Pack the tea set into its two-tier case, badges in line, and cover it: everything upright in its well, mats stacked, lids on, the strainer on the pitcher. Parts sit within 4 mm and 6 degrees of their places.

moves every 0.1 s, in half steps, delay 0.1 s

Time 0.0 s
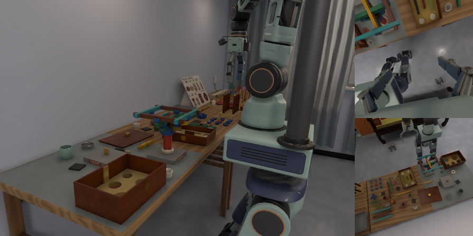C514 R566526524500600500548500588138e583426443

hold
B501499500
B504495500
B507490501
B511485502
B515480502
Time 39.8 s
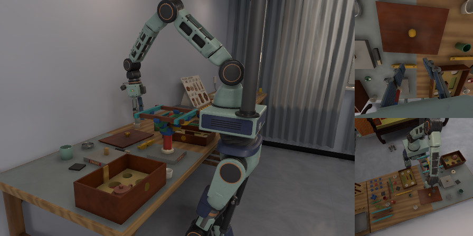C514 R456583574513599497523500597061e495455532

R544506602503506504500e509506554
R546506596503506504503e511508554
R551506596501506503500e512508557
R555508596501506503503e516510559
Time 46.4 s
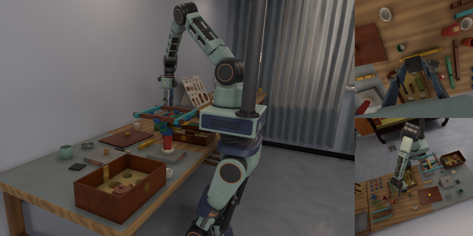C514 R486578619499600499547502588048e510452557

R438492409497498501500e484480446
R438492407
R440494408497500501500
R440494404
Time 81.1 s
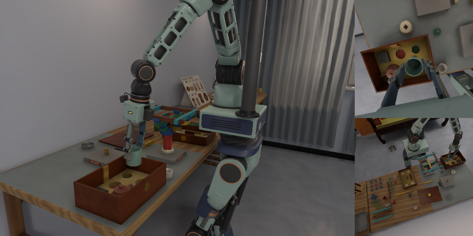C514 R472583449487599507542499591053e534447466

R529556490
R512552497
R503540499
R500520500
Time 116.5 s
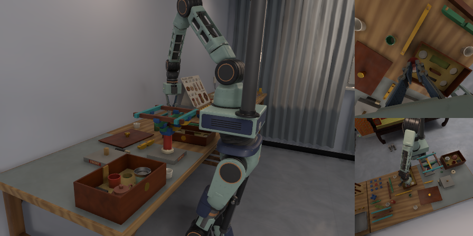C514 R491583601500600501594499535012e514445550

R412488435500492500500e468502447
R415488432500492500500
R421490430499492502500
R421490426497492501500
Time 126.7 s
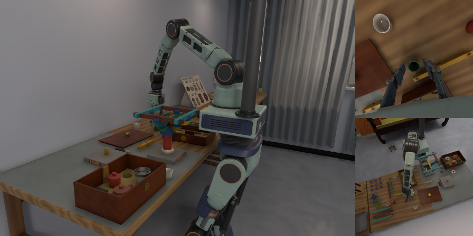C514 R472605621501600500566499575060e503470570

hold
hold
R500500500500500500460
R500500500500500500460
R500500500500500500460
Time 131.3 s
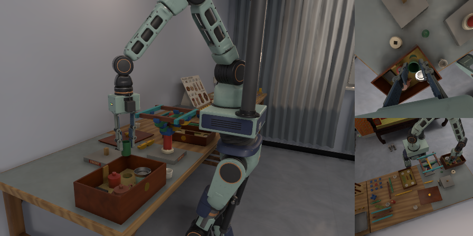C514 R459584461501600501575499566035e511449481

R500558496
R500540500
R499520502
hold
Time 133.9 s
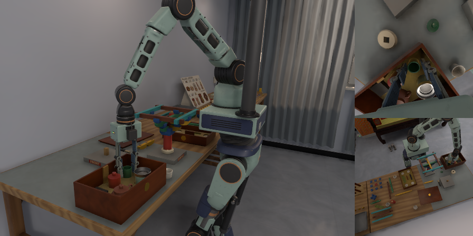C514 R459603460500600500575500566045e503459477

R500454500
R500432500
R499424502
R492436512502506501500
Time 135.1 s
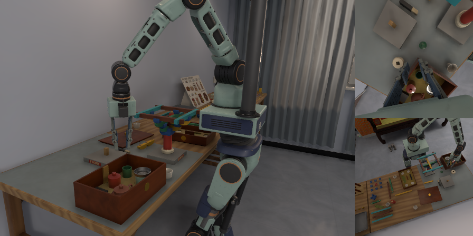C514 R452585478495599513595500531032e513450477

R525530554514534503500
R526542546513530502500
R527550540511526501500
R518548527506516501500
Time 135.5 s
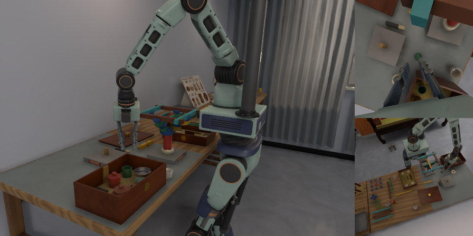C514 R457592489498597523600500507032e511456471

R509538513504508500500
R505522504
hold
hold
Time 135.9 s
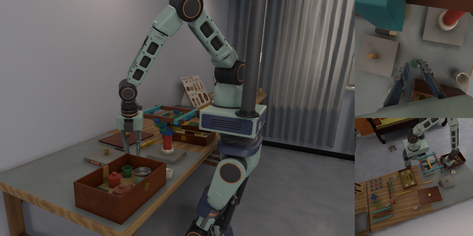C514 R459599491500596526600500501032e509460468

hold
R503520499
R504538497499500502500
R504544497
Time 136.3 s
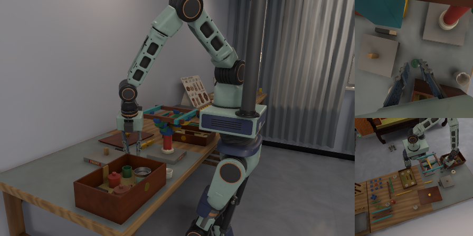C514 R459603491499597526600500501032e508462467

R501534498
R500518500
R500506500
hold
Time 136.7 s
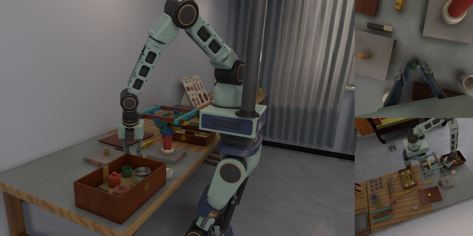C514 R459608491499597526600501501032e505465466

R500500500500500500468
hold
hold
hold
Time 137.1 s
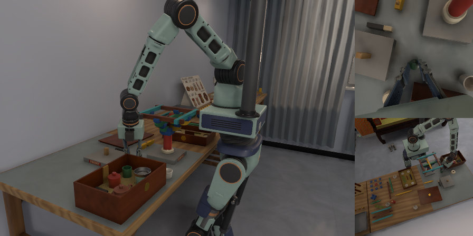C514 R459608491499597526600501501017e505465466

hold
hold
hold
hold
R500478500
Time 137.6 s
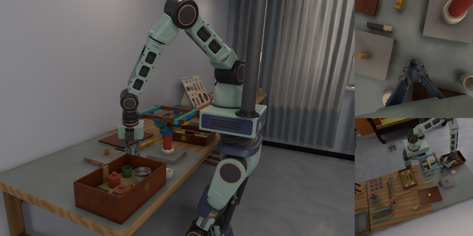C514 R459608491499597526600501501012e505465466

R500454500
R501428494500498500500
R501416485500496500500
R500414464500492500500
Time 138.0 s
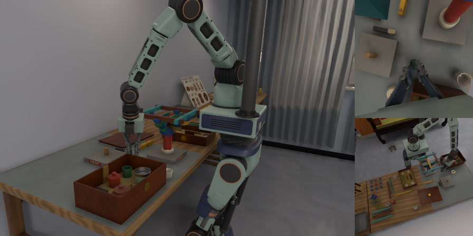C514 R459594489498597525600501503012e513456469

R500420442501486498500
R498440421501480498500
R498460408501476498500
R499484406500476500500
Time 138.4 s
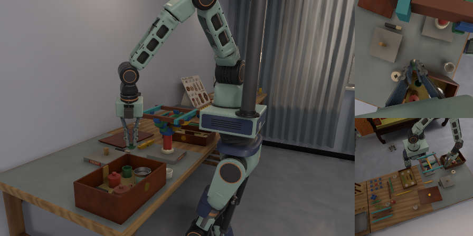C514 R459580474495597525599500517012e523450468

R499504415500478500500
R499524437500484500500
R499536462500490500500
R500540482
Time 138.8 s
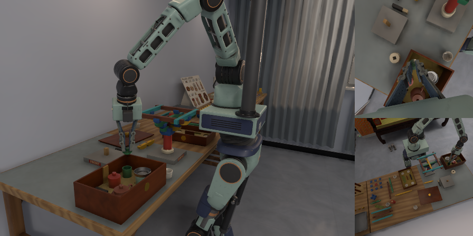C514 R460583461493596525596500528012e524455462

R501534494497498501500
R500520500
hold
hold
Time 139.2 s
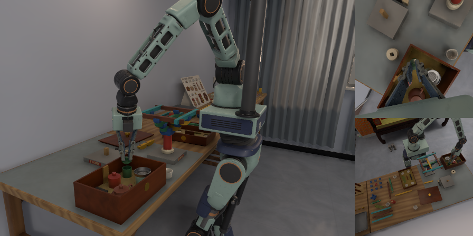C514 R459589459492597524596501529012e522457460

hold
R502512501
R502524501502500501500
R500526500
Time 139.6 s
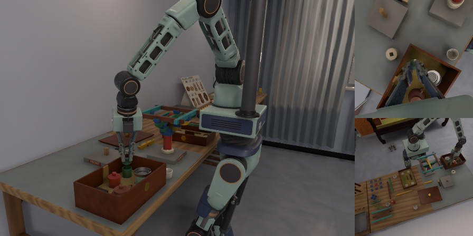C514 R460591459492597525596501529012e522458459

R498520499
R500516500
R502514501
hold
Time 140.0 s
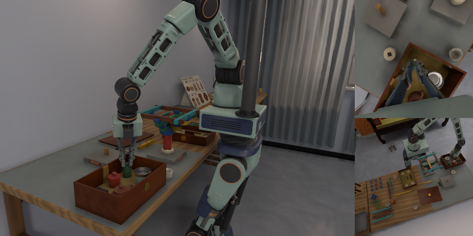C514 R460595459492597525596501529012e520461458

hold
R500500500
hold
R500500500500500500513
hold
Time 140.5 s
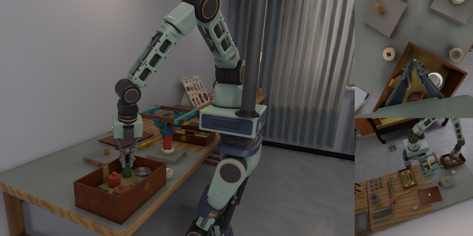C514 R460595459492597525596501529012e520461458

hold
hold
R500496500
R500478500
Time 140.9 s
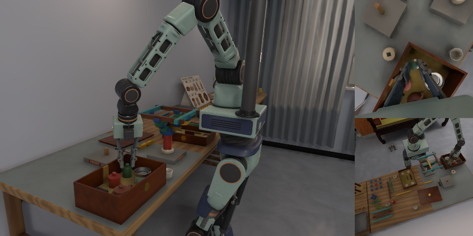C514 R460595459492597525596501529025e520461458

R499454502
R497428505
R496412513500498500500
R488406534498496499500
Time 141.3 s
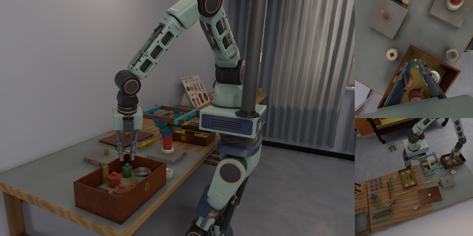C514 R459584460491597524595501530025e525452464

R479416557499494497500
R469430576499492497500
R465444585498490499503
R465460594496488498503
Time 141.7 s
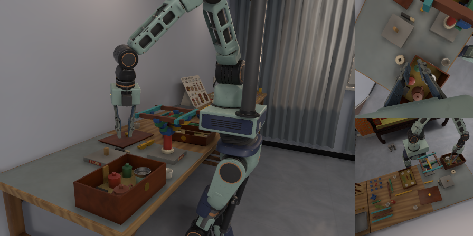C514 R454566473491597522594501535025e527442477

R465472599497488496500
R466480601497488496500
R470486603498486499503
R472492607498486499500
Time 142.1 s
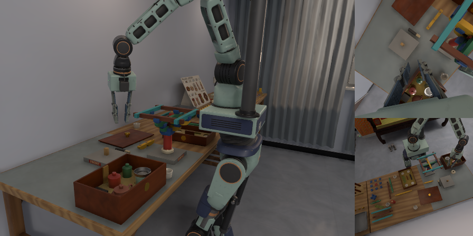C514 R447560494491598519590500543030e523439489

R475496606496486498500
R481502607496484498500
R487506609496484498504e478502545
R496510607497484496500
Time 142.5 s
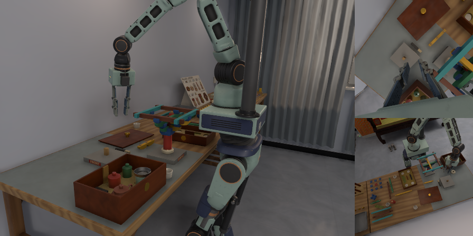C514 R442560521490599514584500555035e518438500

R506514605497484496500
R520520605496482498500
R532522603496482498505
R545524594497482496500
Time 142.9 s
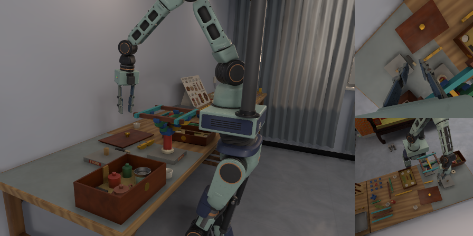C514 R445564544491599510576500565040e514438513

R556528590495482496500
R566530579495482496500
R576530573497484496503
R582530565499484497500
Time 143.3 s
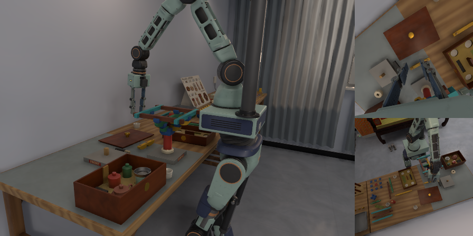C514 R459571562493600506567500574043e516438525

R587532558497484496500
R590532553498486495500
R593534548498486495500
R593532541498486495500
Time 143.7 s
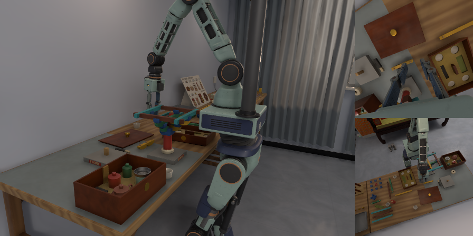C514 R476577573495600504559500581043e520437535

R597534539498488495500
R600536536497488496500
R597536534497488496500
R596536531500488496500
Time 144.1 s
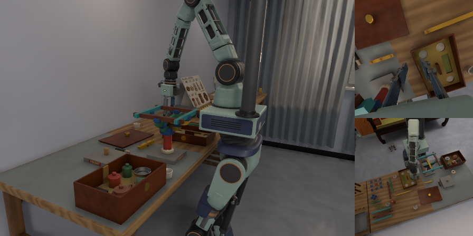C514 R497585581497600501551501586043e525438546

R597538530500488496500
R583538525499490497500
R572538522499492497500
R550532516499494497500
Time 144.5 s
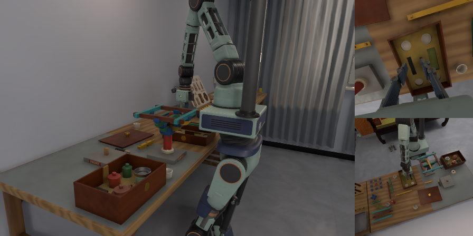C514 R518594588499600500544500590043e531441559

R530524508499496497500
R513514504
hold
hold
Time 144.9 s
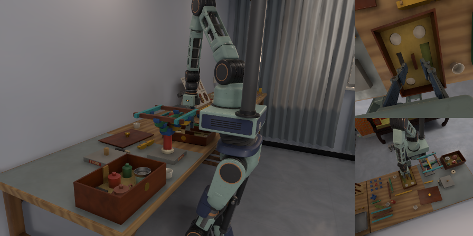C514 R522597589500600500542500591043e532444564

hold
R500520500
R502538501
R501542503
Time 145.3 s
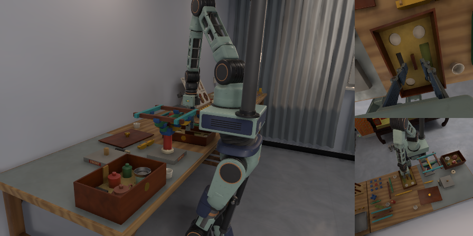C514 R523601589500600500542500591043e530447567

R499532502502500501500
R500518500
hold
hold
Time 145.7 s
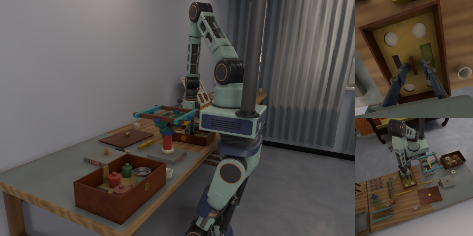C514 R523606589500600500542500591043e529450571

R500500500500500500460
R500500500500500500460
R500500500500500500460
hold
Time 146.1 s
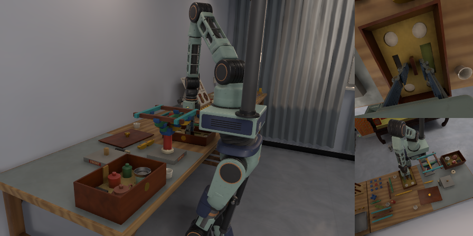C514 R523606589500600500542500591018e529450571

hold
hold
hold
hold
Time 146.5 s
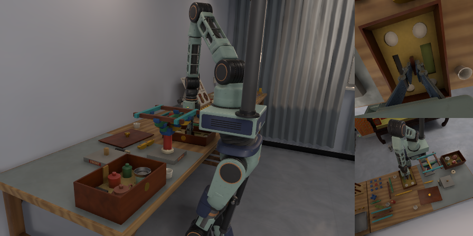C514 R523606589500600500542500591011e529450571

R500476500
R500450500
R500420500
R500400500
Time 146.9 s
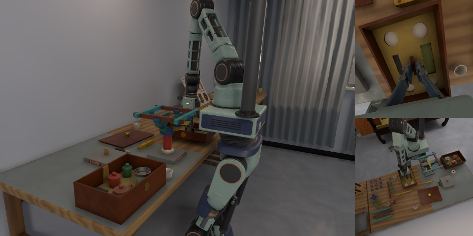C514 R523597589500600500542500591011e532443563

R500390500
R499388497
R492390494501496498500
R481392489501494498500
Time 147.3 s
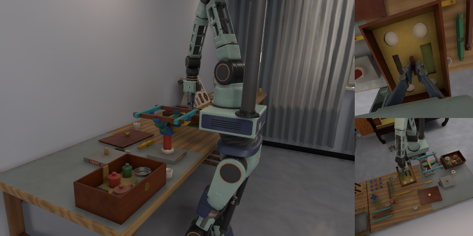C514 R522573588500600501541499591011e542431541

R464396478500490500500
R451408469499484502500
R437418460500480500500
R428428451500478500500
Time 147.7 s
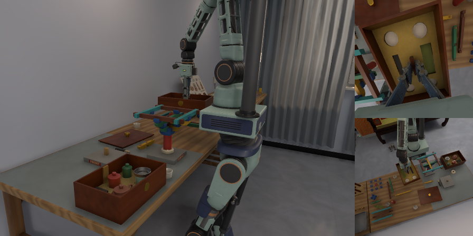C514 R512552582501600501531499595011e552426527

R423440444499476502500
R419448443499474502500
R416456439499472502500
R416462434499470502500
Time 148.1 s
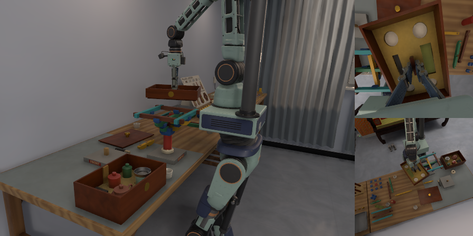C514 R495541569501600501512499599011e555426522

R419470429499470502500
R421476426500470500500
R424480423500470500500
R427482417497468501500
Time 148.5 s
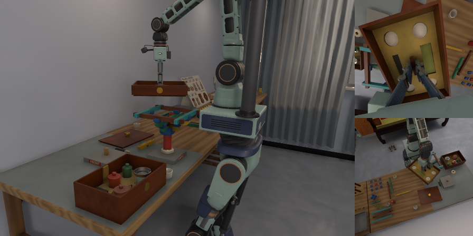C514 R478535553501600502490498599011e550426522

R430486410497468501500
R436492408499468502500
R444496406499468502500
R448498401499468502500
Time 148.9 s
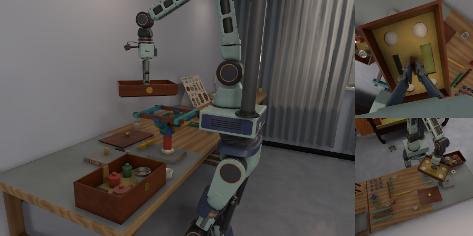C514 R463534530501600501463499593011e543427522

R455502400499468502500
R461506398497468501500
R469510396497468501500
R472514393499470502500
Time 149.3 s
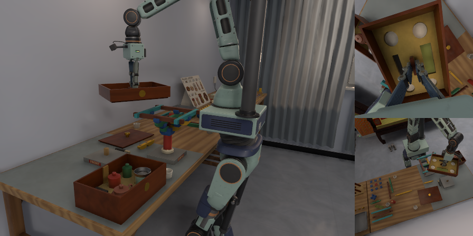C514 R455535511500600501444500583011e535429520

R479518392499470502500
R484520392500470500500
R487526394500470500500e459516471
R490530393497472501500
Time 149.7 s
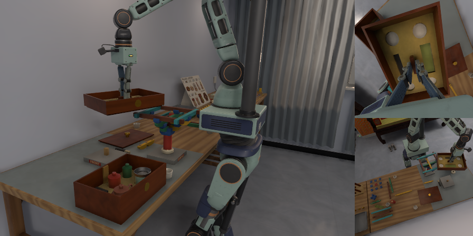C514 R451542484500600502425499566011e525433515

R493534396497474501500
R495540402497474501500
R497552405500474500500
R498562414500478500500
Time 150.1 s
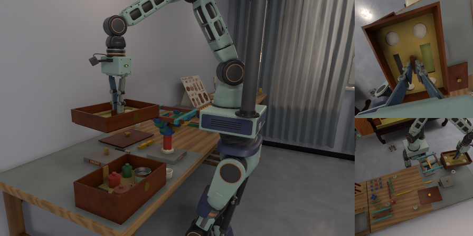C514 R450550465500600501415499552011e515439508

R499574435497484501500
R501582462497490501500
R501584485
R501576498
